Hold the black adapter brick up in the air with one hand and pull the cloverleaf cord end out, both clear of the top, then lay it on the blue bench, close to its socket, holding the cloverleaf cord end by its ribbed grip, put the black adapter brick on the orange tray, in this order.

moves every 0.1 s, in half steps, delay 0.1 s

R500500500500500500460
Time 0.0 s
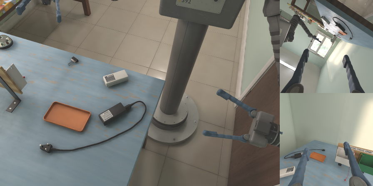C556 R408625418504507400403474495124e469658522 L560644329410507543462537415124e655659374

R506504495500500500460
R516510485500500500460 L500500500500500500461
R533522468500500500460 L498502501496500501500
R554536449500500500476 L494502505490498500500
R571548432 L488504510478498502500
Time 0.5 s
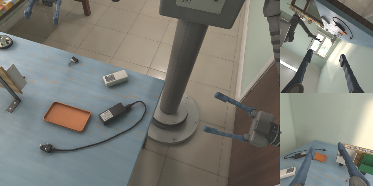C556 R411628415504507400403474495084e470659521 L560644329410507543462536414088e655659374

R582556421 L481506518467498504500
R590560414 L473508524451498506500
R593562412 L465510530437498505500
R596564412511498491500e527524483 L460512533427498505500
R596566412528498475500e485500491 L458512537421500504500
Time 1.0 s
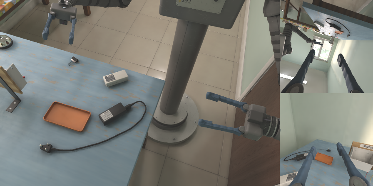C556 R428639399503507400403475495076e479667518 L555646333409517538463509407085e657660376

R596568412550498457500e432480486 L456514538418504504500
R594570416572500442500e374460468 L456512538417506503500
R588568424585508434500e329440438 L455512539418510500500
R580566430594518432500 L455512539418512497500
R569560442595526439500 L458510537424514495500e498494491
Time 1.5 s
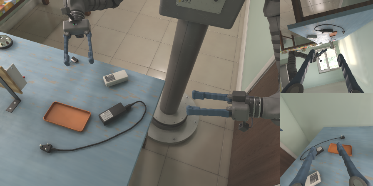C556 R448653382513543411401510491076e466664512 L546649341410535526460458418085e658661377

R558552451589530448500 L462510533429514495500
R551544459583532456500e339368360 L465510530437514495500
R542540466573532467500e370370364 L470508527444514494500
R534536472567532474500 L472508523452514495500
R530532476561532479500 L476506522457514494500
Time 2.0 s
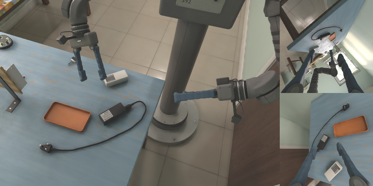C556 R461663371520583448412538528076e428639481 L538651347414549515450427452085e658658374

R534530472559530481500 L476508522458514493500
R542532466561532484500 L476506522455516492500
R551536459567536484500 L473508524451518491500
R561538451572538488500 L472508525450518489500
R570542443576542493500e538470305 L472508525452520488500
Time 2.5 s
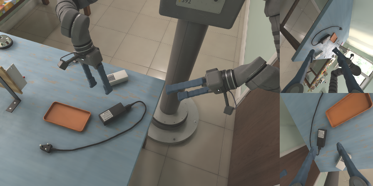C556 R468670365522595479425530559076e426636457 L533652351418557508443421479085e656655371

R570542443571538499500e544454318 L475506523456518490500
R559534452555530504500e539452358 L481504518464516490500
R542524466535520505500e531462405 L486502514475512494500
R523512481518512503500 L491502508486506496500
R510506490
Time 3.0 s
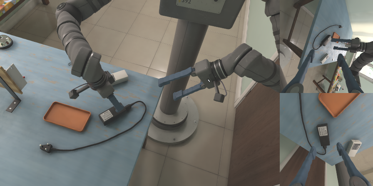C556 R480677356521597515441501581076e435628422 L528654355423564501436423507085e652650364

hold
hold
hold
R504510502
R505522503
R511544507
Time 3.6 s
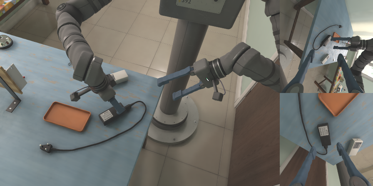C556 R481678355521597515442500581076e435628422 L528654355423564500436424508085e652650364

R515564509
R519576511
R520576512
R518564509
R513550507
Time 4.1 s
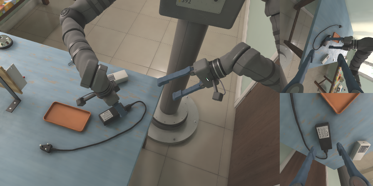C556 R483689357521597515442500581076e437635424 L528654355423564500436424508085e652650364

R508530504
hold
R501506502
R501502502500500500460
R500500500500500500460
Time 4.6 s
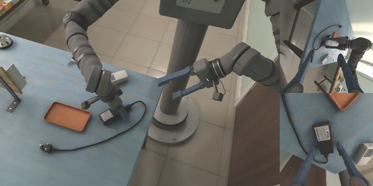C556 R485696358521597515442500581076e438638425 L528654355423564500436424508085e652650364

R500500500500500500460
hold
hold
R500500500500500500460
R500500500500500500490
